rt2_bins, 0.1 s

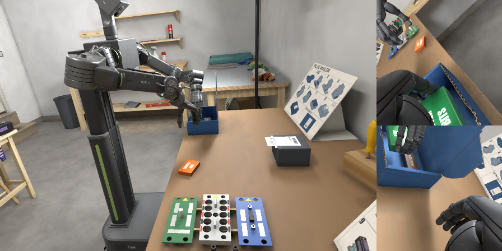R 422 -282 991, -7 -5 -100, 76 64 -9, 60, tips 13 3 105, 18 75 106, 3 76 106, -10 76 102, -23 76 91. L 430 -13 943, -1 0 -100, 0 100 0, 81, tips 12 14 102, 17 -88 104, 4 -85 106, -11 -86 103, -23 -83 88. Base. Camera 552 -1204 1360, -13 92 -38, 99 10 -10

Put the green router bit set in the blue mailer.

0 128 128 128 128 128 128 65 128 128 128 128 128 128 128 128 128 128 128 128 128 128 128 128 128 120 129 127 128 23 128 128 128 128 128 128 128 128 128 128 128 128 128 128 128 128 128 128
